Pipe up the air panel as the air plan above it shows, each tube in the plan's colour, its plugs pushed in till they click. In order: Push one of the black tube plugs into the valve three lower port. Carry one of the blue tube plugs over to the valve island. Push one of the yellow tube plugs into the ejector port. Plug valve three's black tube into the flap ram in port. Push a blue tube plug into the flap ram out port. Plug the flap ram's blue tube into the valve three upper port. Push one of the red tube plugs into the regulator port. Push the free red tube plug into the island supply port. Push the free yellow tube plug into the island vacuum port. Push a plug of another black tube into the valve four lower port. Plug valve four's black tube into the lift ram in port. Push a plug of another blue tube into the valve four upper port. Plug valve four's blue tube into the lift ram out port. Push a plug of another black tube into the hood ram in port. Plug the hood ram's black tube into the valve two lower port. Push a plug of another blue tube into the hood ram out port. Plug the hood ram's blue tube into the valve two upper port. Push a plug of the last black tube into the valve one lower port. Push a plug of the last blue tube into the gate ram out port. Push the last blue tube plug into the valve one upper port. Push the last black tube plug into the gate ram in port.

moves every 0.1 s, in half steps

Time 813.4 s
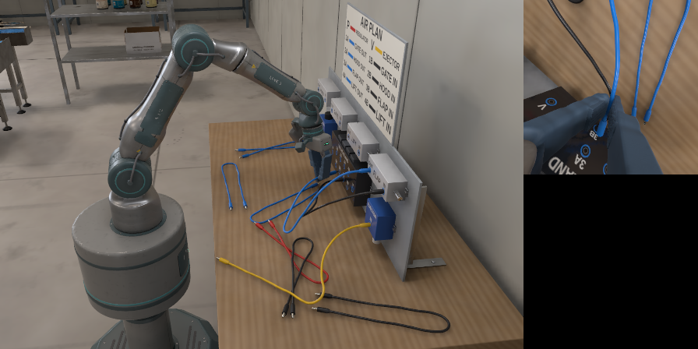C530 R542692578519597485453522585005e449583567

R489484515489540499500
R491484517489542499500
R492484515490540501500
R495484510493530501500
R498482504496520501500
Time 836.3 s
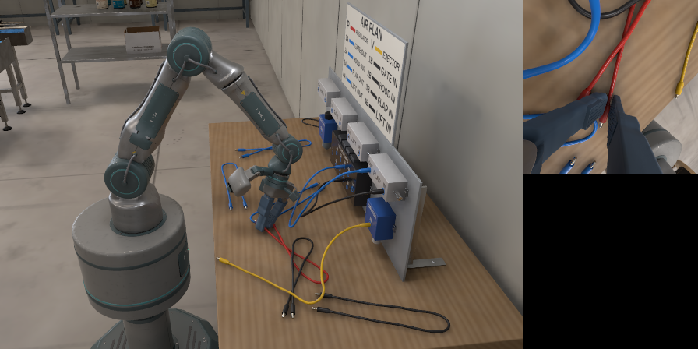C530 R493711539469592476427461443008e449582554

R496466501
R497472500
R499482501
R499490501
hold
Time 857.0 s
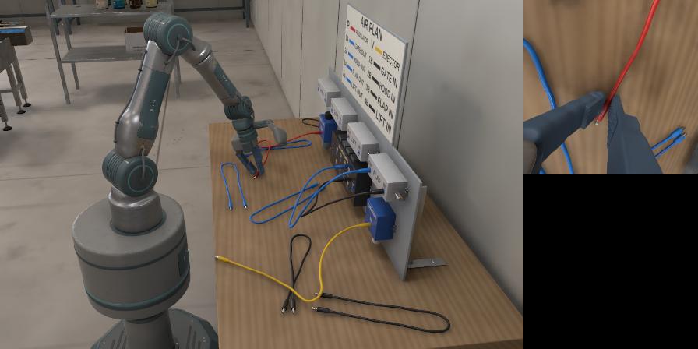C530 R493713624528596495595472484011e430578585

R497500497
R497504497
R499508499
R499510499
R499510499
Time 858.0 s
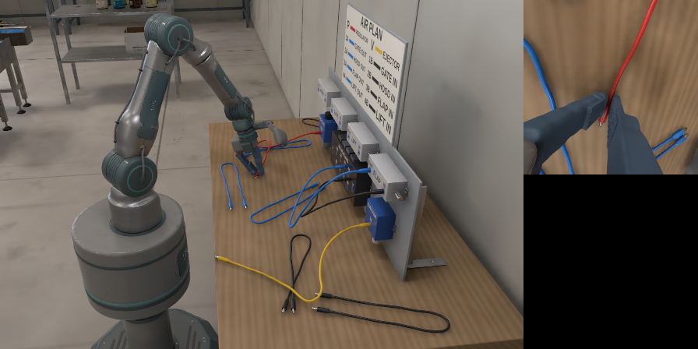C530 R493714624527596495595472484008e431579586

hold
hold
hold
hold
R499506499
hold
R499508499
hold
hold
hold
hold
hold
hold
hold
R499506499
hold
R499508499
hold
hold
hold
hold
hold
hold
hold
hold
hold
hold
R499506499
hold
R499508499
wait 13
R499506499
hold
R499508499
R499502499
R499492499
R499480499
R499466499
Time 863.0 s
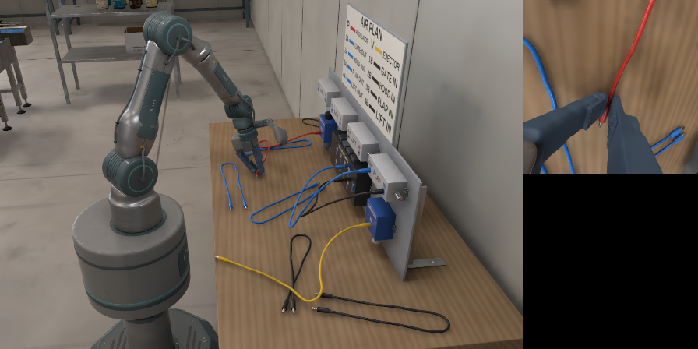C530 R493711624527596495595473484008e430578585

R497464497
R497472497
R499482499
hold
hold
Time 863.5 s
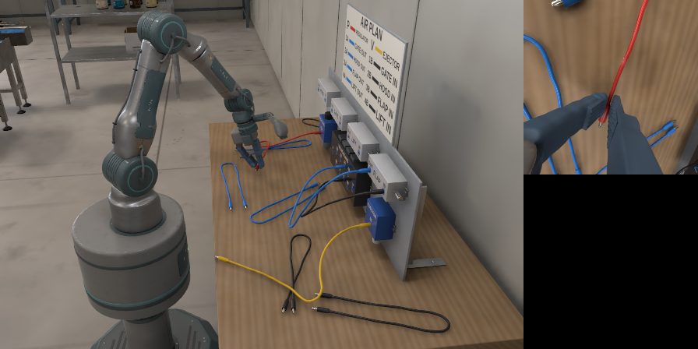C530 R493706624527596495595473484008e427576582

hold
R499478499
R497456497500498500500
R497428497501490501500
R499410499500478506500
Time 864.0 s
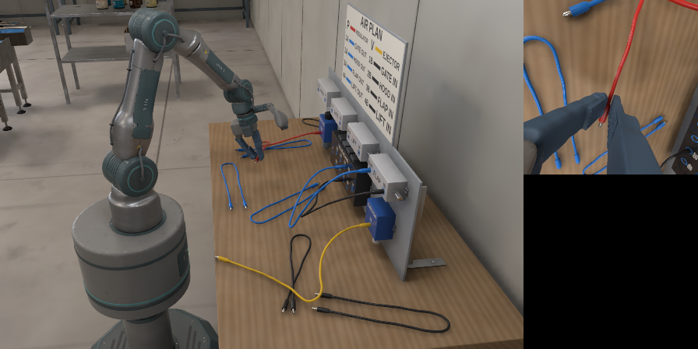C530 R493695624526597497596474489008e423573578

R501406499498460510500
R506412500495442512500
R513418499492434515500
R520422498491432514500
R530430497489434512500
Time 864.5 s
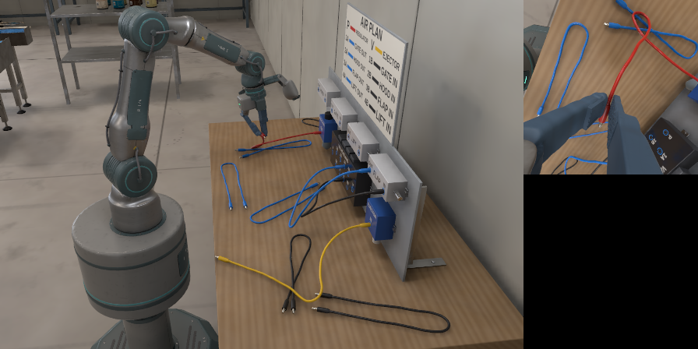C530 R496673624514599502589487543008e418571570

R543438497488434511500
R558454496485432511500
R568470495484432506500
R574488495483434505500
R575500494484434503500
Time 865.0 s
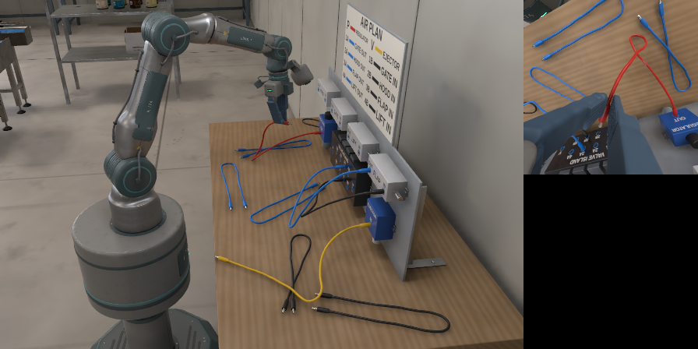C530 R514665624507600494547502588008e431576576

R577512493483432502500
R574522493483432499500
R564546493483436496500
R556566493486442494500
R544580492492462497500
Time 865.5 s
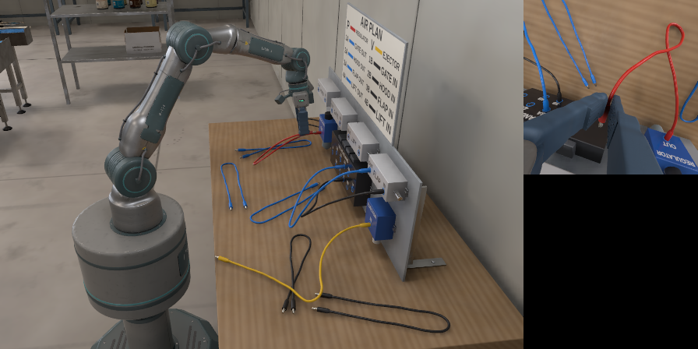C530 R532677623514598485491516598008e445584584

R533584492497482497500
R530574495
R527554497
R521534497
R516518497
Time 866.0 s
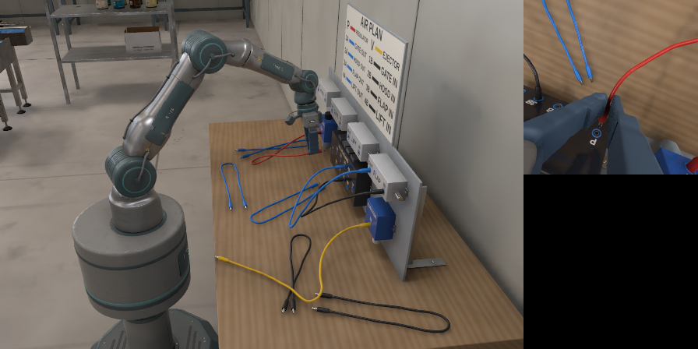C530 R540693622515598485487517598008e454591587

R510506496
hold
R499498499
hold
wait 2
R501496499
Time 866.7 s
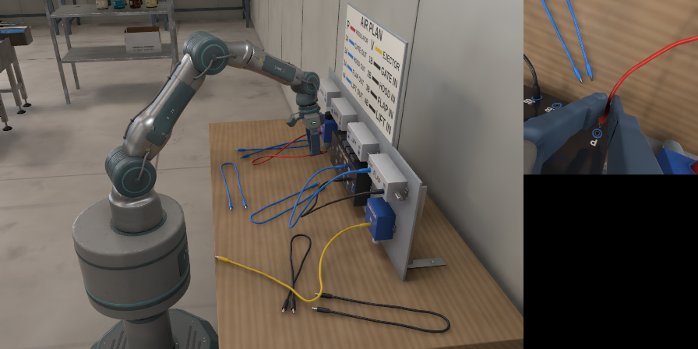C530 R541694622516598485487517598008e455592587

R504496499499500501500
R506496497
R507496499
R507496499501500501500
R506496500
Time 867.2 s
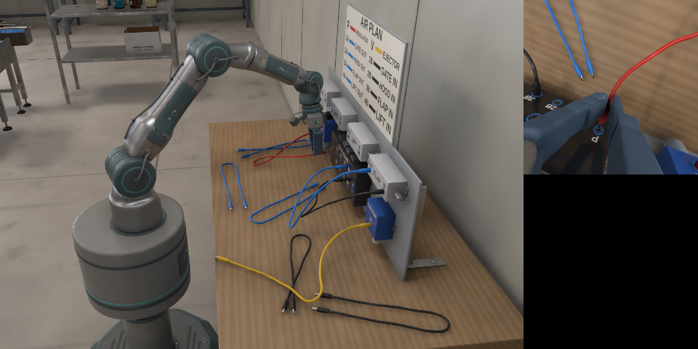C530 R543694622514598485487517598008e457594588

R507494499
R506494497499500501500
R506498497
R504500499
R501500499
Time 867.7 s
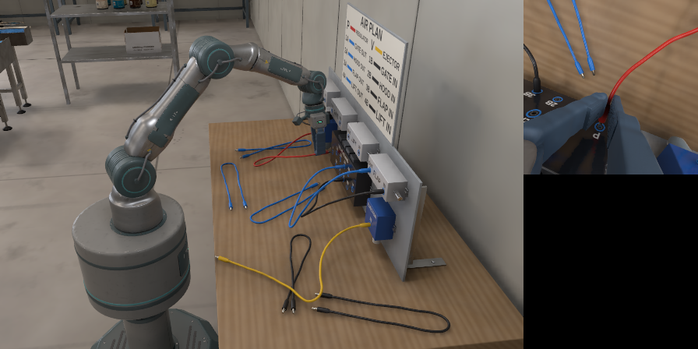C530 R545694622513598485487517598008e459595589

R501500499
R501500499
R501500499
R501500499
R503500497
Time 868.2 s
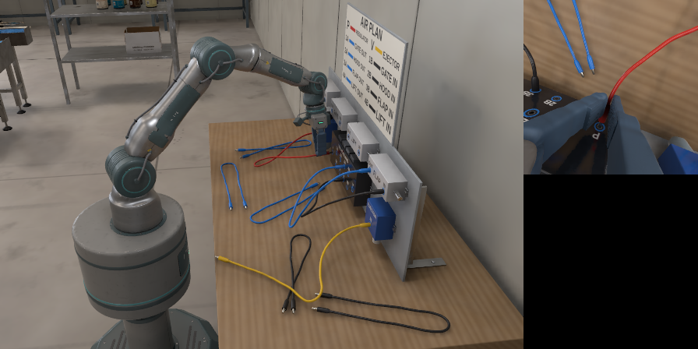C530 R546694623513598485487517598008e460596589

R503500497
R499496499
R496496498
R496496498500500500497
hold
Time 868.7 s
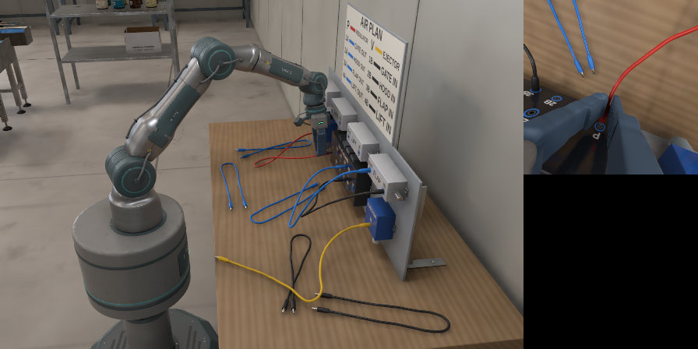C530 R546694622513598484487517598007e460596589

hold
hold
R501496499500500500506
R506494500
R507494499
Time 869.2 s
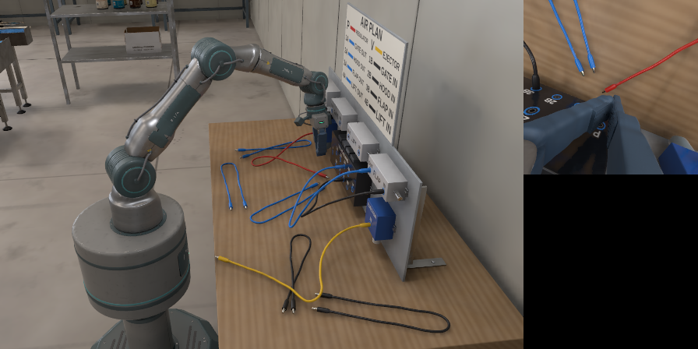C530 R547694623514598484486518598002e460597589

R506494500
R506492500501502501500
hold
hold
hold
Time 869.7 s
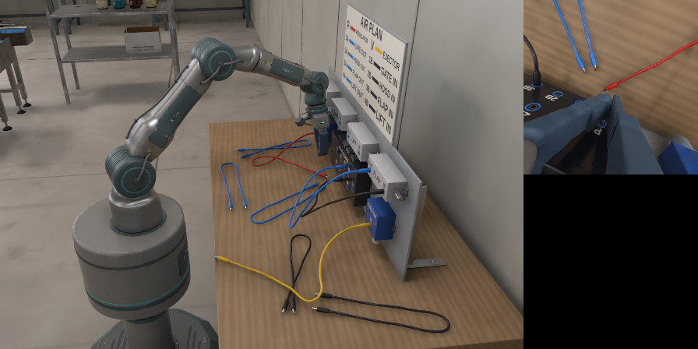C530 R548694622515598484485518597002e460597589

R483496499501502501500
R465502497500500500500
R452514497504502504500
R450524502509502510500
R461538508516502515500
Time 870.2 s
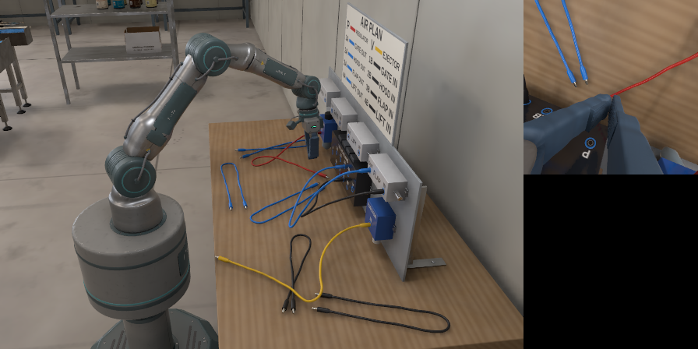C530 R538698623511599489484513598002e457593588

R471546513519502518500
R482550510516500515500
R490548507512500511500
R494538503507500507500
R497526500
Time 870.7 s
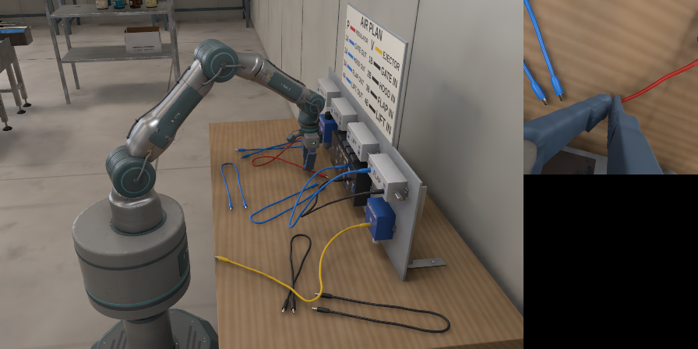C530 R535711625500600499484501599002e462597587

R499512499
hold
hold
hold
R500500497501500499500
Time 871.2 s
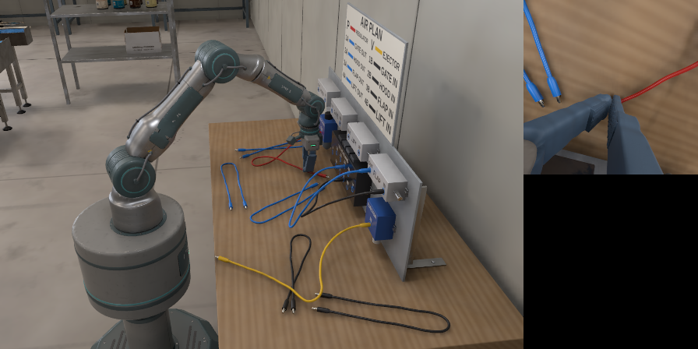C530 R535712625500600499484500599002e463598588

R500504497
R500506497
R499506499
hold
hold
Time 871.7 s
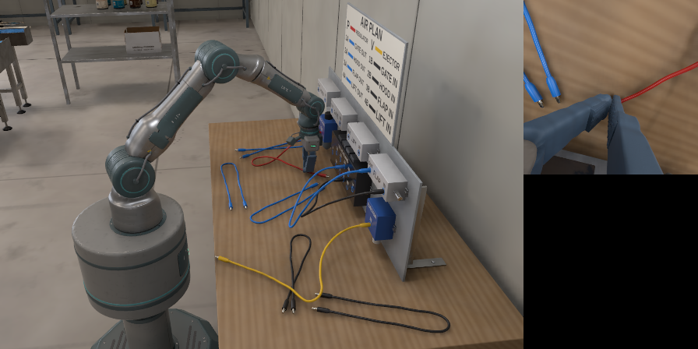C530 R535712625500600500484500599002e463598588

R490506501
R480504505
R464504511
R452504516
R444504518
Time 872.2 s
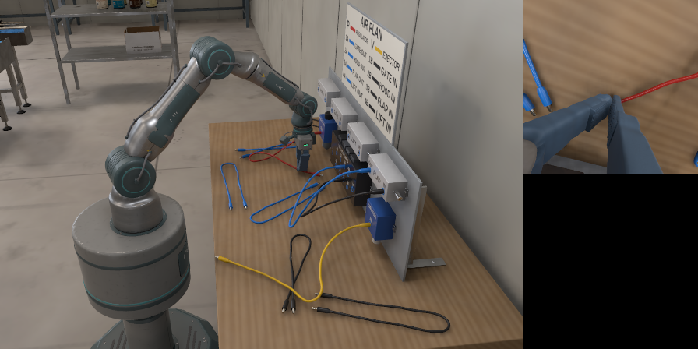C530 R529712628501600500484500599002e459596588

R439504519
R438504521
R439504519
R444504518
R451504514
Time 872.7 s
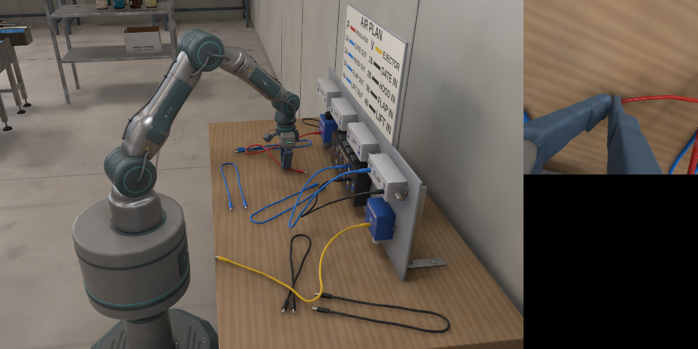C530 R515712633501600500484500599002e452591590

R464504511
R476504506
R484496503
R489488499
R496478498
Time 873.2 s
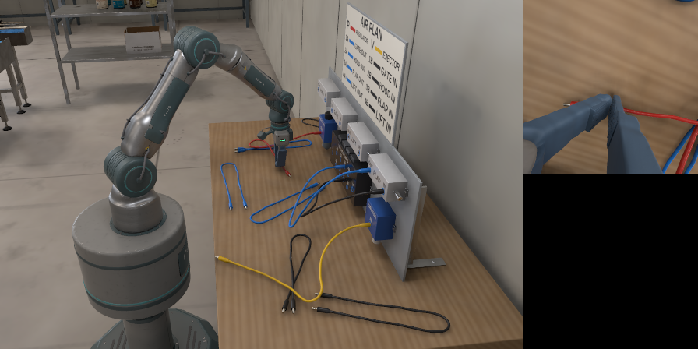C530 R510711635500600500484500599002e449589591

R497470497501500501540
R499468499500500500540
R499470499500500500540
R499476499500500500540
R499486499
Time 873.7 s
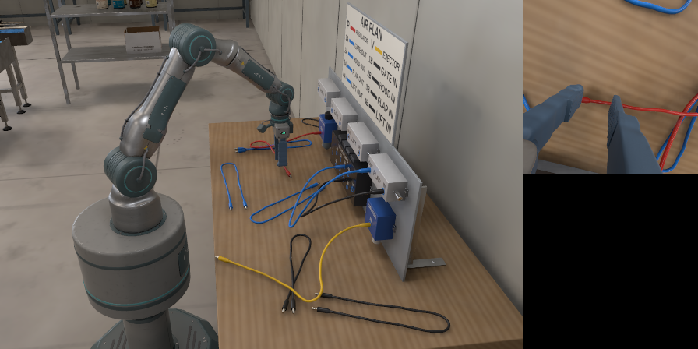C530 R510704635500600500484500599044e446586589

R499494499
hold
hold
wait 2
R500480492
R505466485503504500500
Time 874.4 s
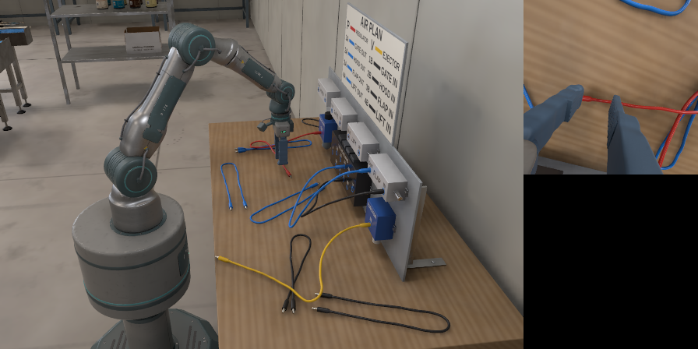C530 R511702634500600500484500599044e446586588

R508470482508524500500
R508486485514546501500
R506494489517564498500
R505496493522576494500
R505496493523580493500
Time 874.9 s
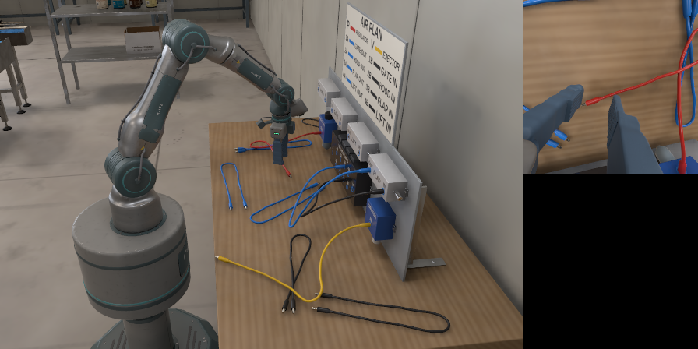C530 R513700631506599514537484592044e442582582

R506496492522580488500
R507496493519578485500
R507494493516576485500
R506496492512568484500
R505498490509558483500
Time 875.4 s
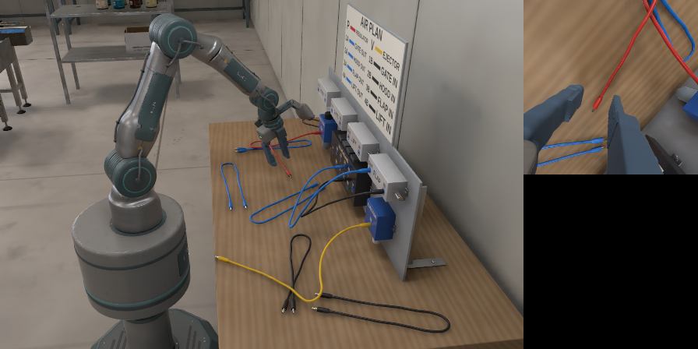C530 R515699629531594517582465545044e435578578

R510504481506540489500
R514512471503522494500
R513520475
R505518488
R499512496
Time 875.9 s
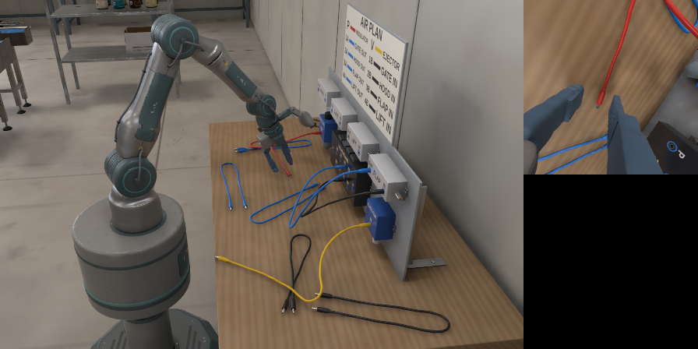C530 R518704625537592514586461532044e436578579

R497504497
hold
hold
R501508504500504500467
R502518509500508500500
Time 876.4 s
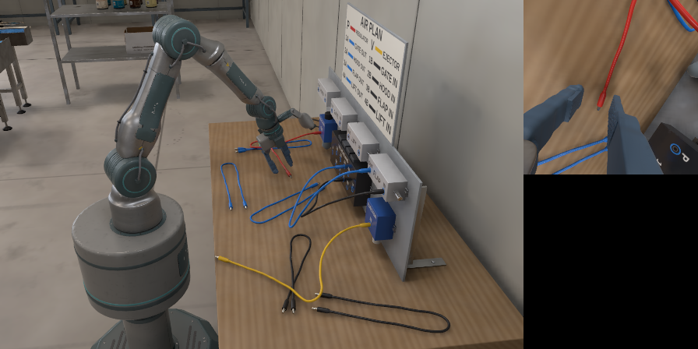C530 R518706625537592513587461530044e437579579

R502522509500508500500
R500518506500506500500
R500516503
R500516500
R499516499
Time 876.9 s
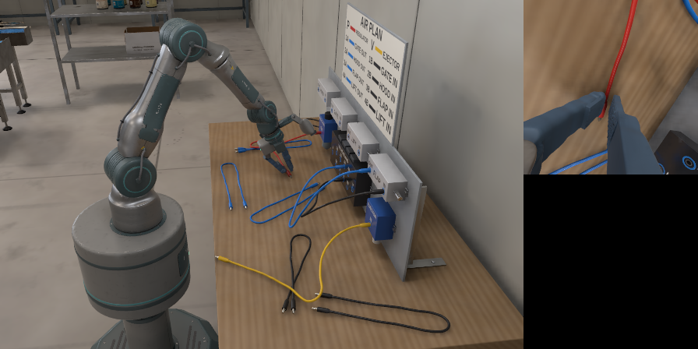C530 R519711627537592512588461527011e441582583

R497514497
hold
R499500499
hold
hold
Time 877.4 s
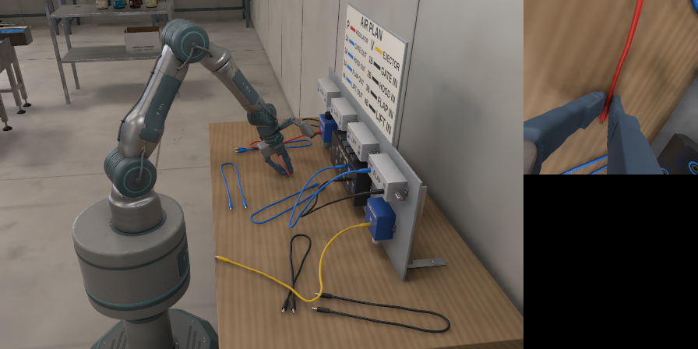C530 R519713627537592512588461527011e442582584

hold
hold
R497500500
R497504500500498500500
R497508500
R497510497
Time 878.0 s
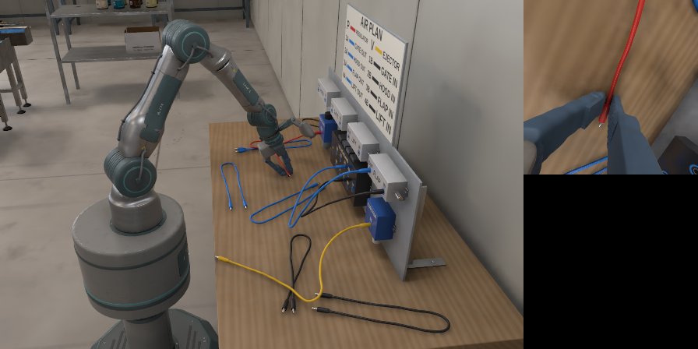C530 R519714627537592512588461528011e442583584

R497512497
hold
R499510499500500500495
hold
R497508497
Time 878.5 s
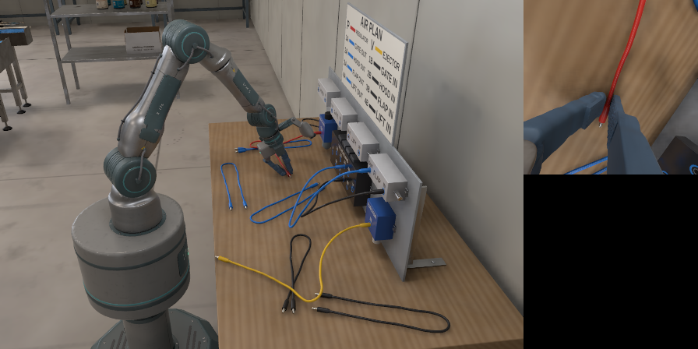C530 R519714627537592512588461528010e443583584

hold
hold
hold
R497502497
R497492497
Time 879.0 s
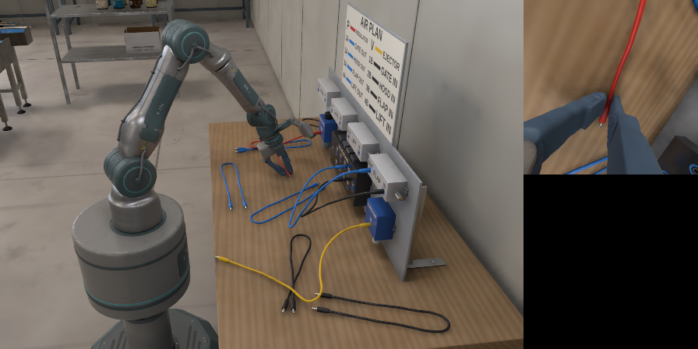C530 R519714627537592512588461528009e442583584

R497478497
R499464499
R499464499
R499474499
R499486499
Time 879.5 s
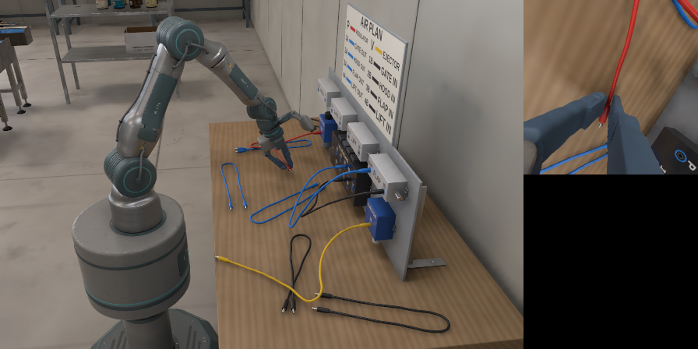C530 R519707627537592512588461528009e439580582

R499492499
hold
hold
hold
R497480497
R494460497499498501500
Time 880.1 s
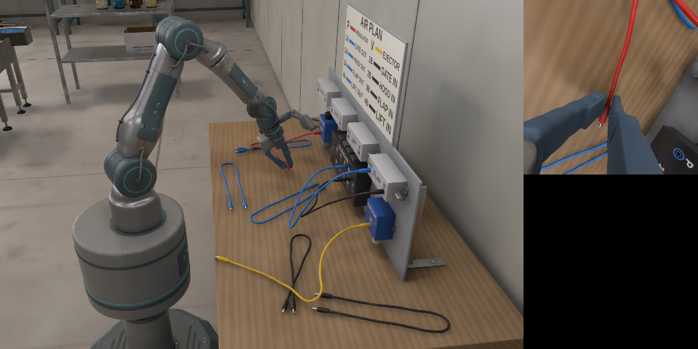C530 R519706627537592512588461528009e438580581

R486446496495484507500
R479444497491466514500
R479450497486452518500
R483458496481444520500
R497466494478440520500
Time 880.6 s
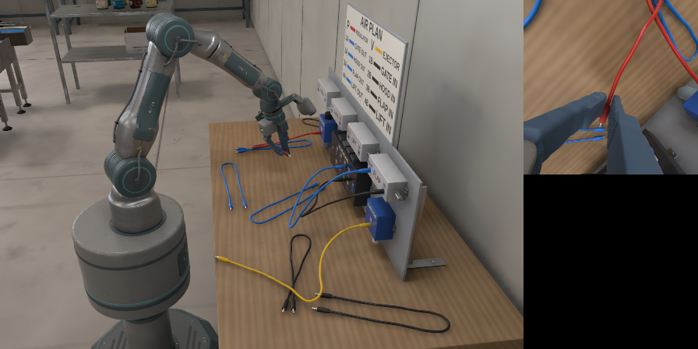C530 R515693626522597511577476559009e434577577

R512468492476440519500
R522470491475440514500
R526472493471438510500
R527474494470438505500
R530476492470440503500
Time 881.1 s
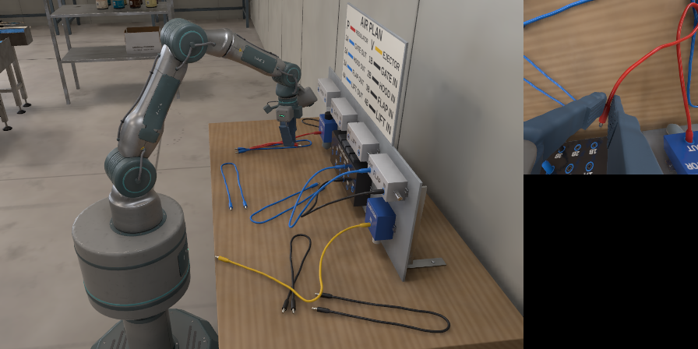C530 R520685625507600494532504595009e442582582

R534478490472440499500
R540486491473442497500
R549510488480456496500
R555538486489474497500
R553546487496490498500
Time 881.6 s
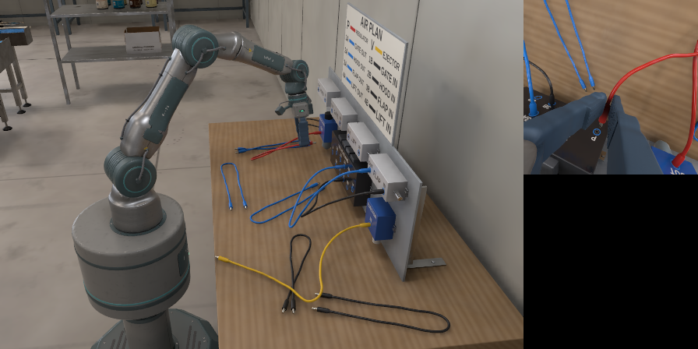C530 R533687623515596478489524597009e449588588

R540540491499498499500
R527526494
R517514495
R509506498
hold
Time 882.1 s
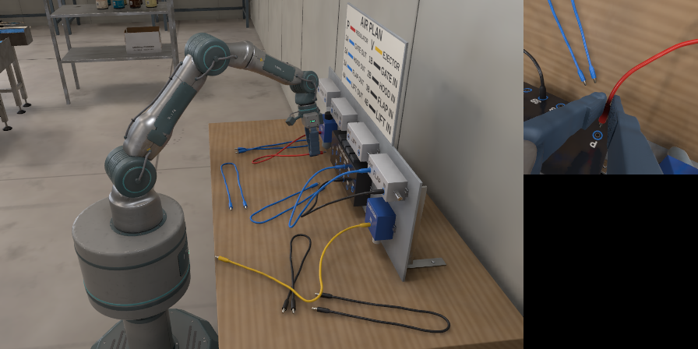C530 R540694621516596478489524596009e456594590

hold
hold
hold
R500496497
R503496497
R504496499
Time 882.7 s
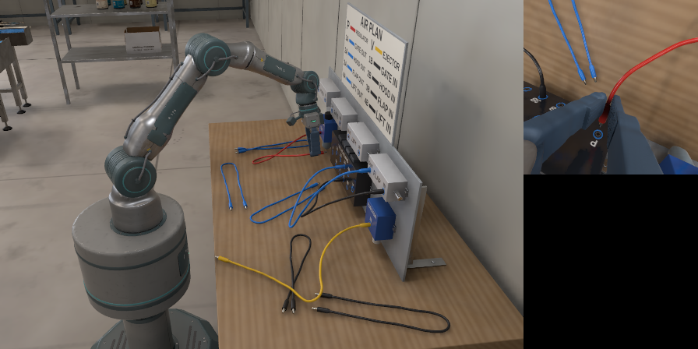C530 R541694621516596478489524596009e456594590

R507494499500500503500
R508494500
R508494500
R507494499499500501500
R507494499
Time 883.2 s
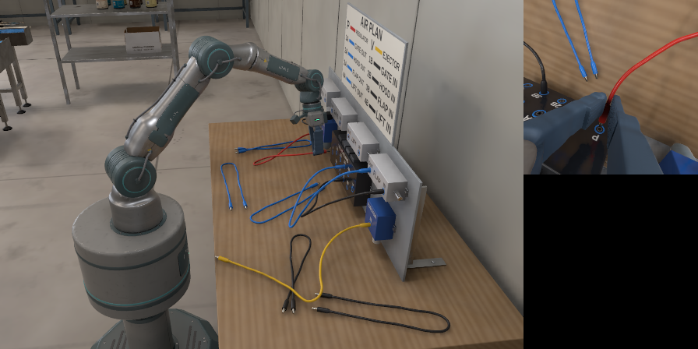C530 R544693622514596477488525596009e458596591

R507496499
R506496497
R503498497
R501500499501500501500
R501502499
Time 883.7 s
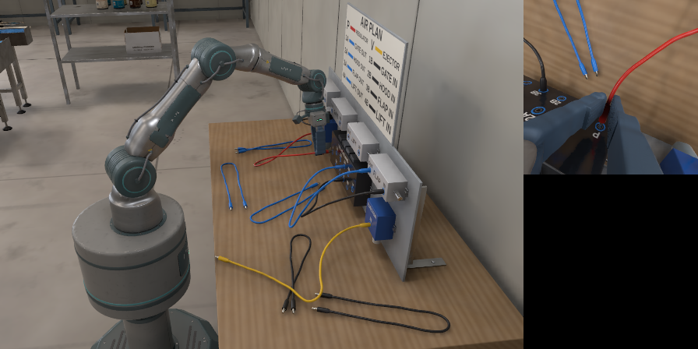C530 R545693622513597477488524596009e460597591

R503502497
R503500497
R503500497
R501500499
R499496499
